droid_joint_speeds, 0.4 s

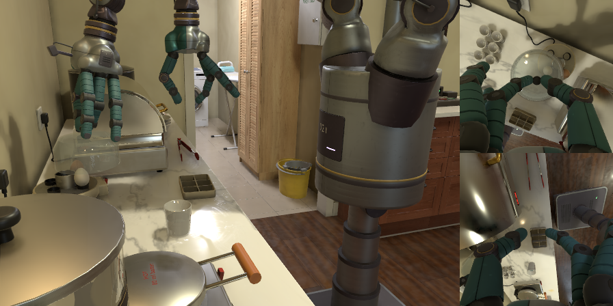R joints 28 26 26 121 -47 44 -137, 560 -282 1186, 1 0 -100, -98 17 -1, 45, tips 0 -38 232, 37 164 207, 0 35 235, -37 161 210. L joints -34 68 -27 64 -8 47 139, 893 -68 1158, 26 13 -96, 37 -93 -2, 17, tips 0 25 231, 37 -125 232, 0 -20 234, -37 -131 230. Torso joints 332. Camera 812 1043 1400, -28 -91 -30, -96 29 0

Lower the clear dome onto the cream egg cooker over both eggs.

[0.00, -0.01, 0.00, 0.00, 0.00, 0.00, 0.00, 0.78, 0.000, 0.000, 0.000, 0.000, 0.000, 0.000, 0.000, 0.000, 0.000, 0.000, 0.000, 0.000, 0.12, 0.37, 0.11, -0.82, 0.02, 0.39, -0.15, 0.99, 0.000, 0.000, 0.000, 0.000, 0.000, 0.000, 0.000, 0.000, 0.000, 0.000, 0.000, 0.000, -0.002]
